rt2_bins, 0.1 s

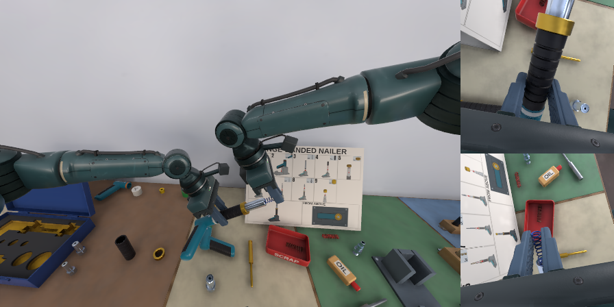R 413 -85 241, 1 -54 -84, -100 0 -1, 12. L 414 53 144, -1 -52 -85, -100 1 0, 29. Base. Camera 120 8 527, 86 8 -50, 9 -100 0

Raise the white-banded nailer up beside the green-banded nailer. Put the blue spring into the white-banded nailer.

0 128 130 127 128 128 128 255 128 128 128 128 128 128 254 128 128 128
